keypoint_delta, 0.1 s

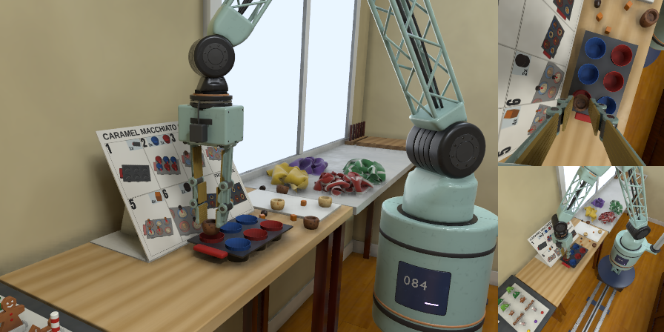R -77 311 909, 1 100 0, 90 0 -44, 38. Base. Camera 397, 0 21 98, 100 -2 0

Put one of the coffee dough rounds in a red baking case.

R501516500503501498494501503 B500500500
